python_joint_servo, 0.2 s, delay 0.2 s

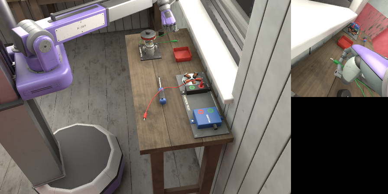R joints -22 84 285 -35 -97 124, 783 176 48, 15 -1 -99, -15 -99 -1, 0, tips 18 38 105, 21 56 104, 7 32 71, -8 29 64, -17 31 57. Torso joints 630. Camera 175 -1084 950, 21 66 -72, 93 -36 -6
arm.servo_j([-0.390, 1.462, 0.285, -0.611, -1.687, 2.165])
arm.gripper.move(0.000)
arm.move_thumb(0.018, 0.038, 0.105)
arm.move_index(0.021, 0.056, 0.104)
arm.move_middle(0.007, 0.032, 0.071)
arm.move_ring(-0.008, 0.029, 0.064)
arm.move_little(-0.017, 0.031, 0.057)
torso.move(0.630)

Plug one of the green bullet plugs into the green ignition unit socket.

arm.servo_j([-0.354, 1.599, 0.261, -0.631, -1.706, 2.088])
arm.move_thumb(0.019, 0.050, 0.096)
arm.move_index(0.021, 0.047, 0.098)
arm.move_middle(0.007, 0.032, 0.070)
arm.move_ring(-0.009, 0.029, 0.062)
arm.move_little(-0.016, 0.031, 0.058)
